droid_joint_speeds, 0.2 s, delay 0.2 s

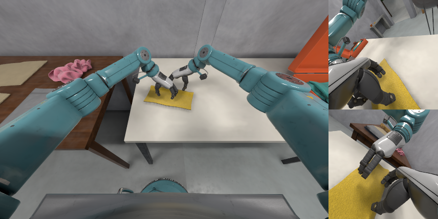R joints 87 16 -81 45 110 -61 -56, 643 -73 53, -3 5 -100, 26 97 4, 59, tips 15 10 125, 22 84 126, 4 84 126. L joints 82 7 -69 48 99 -74 -73, 581 -6 53, 4 -4 -100, 25 97 -3, 59, tips 15 -10 124, 21 -84 125, 4 -84 125. Torso joints 228. Base. Head 0 54. Camera 174 0 491, 58 0 -81, 0 -100 0

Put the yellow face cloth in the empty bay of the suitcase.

[-0.03, -0.14, 0.03, -0.22, 0.00, 0.00, -0.10, 0.38, 0.000, 0.000, 0.000, 0.000, 0.000, 0.000, 0.000, 0.000, 0.000, -0.04, -0.08, -0.01, -0.09, -0.03, 0.05, -0.03, 0.38, 0.000, 0.000, 0.000, 0.000, 0.000, 0.000, 0.000, 0.000, 0.000, 0.000, 0.000, 0.000, 0.00, 0.00, 0.00]
